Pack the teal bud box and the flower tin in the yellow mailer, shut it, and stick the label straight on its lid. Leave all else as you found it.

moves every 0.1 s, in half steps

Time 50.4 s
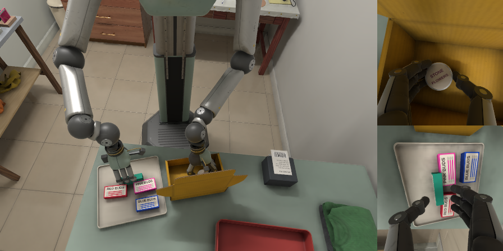C558 R449715327513598482523480405043t500469645i523529647m500529647r477530647e401639402 L529732331523588459405512473051t500533645i523475646m500464647r477468646e562654428

L502506503
R503498501500500500500
L502506503499500503500
hold
R501498502
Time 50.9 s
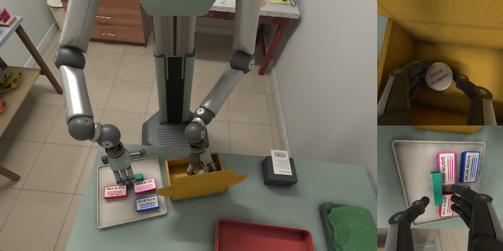C558 R449715326512598483525481405043t500469645i523529647m500529647r477530647e402639402 L529732331523588459404512473051t500533645i523475646m500464647r477468646e562655428

Lt500493499m500510498r500504500
R501502502 L502504503t500498500m500504500r500501500
R501508502 L502502503t500501500m500499500r500499500
R502510503 Li500499500
R504508502 L502498503t500501500i500498500m500499500r500499500
R504508502 L504484502m500499500r500498500
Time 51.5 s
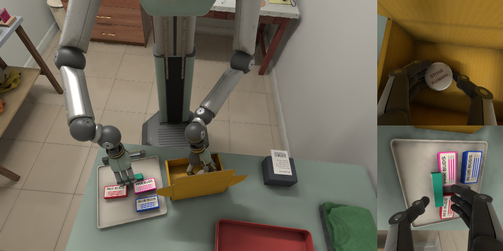C558 R449717326512598483525481405043t500469645i523529647m500529647r477530647e402640402 L529732331523588459404512473054t500535645i523474646m500462647r477467646e562655428

R502508503 L504466502t500503500i500496500m500497500r500496500
R501508502500502500500 L502448503t500507500i500491501m500494500r500494501
R501508502 L501436509t500506500i500489501m500496500
R502510503 L502424515499502498500m500498500
R502510503501500502500 L505420520499506498500m500501500r500499500
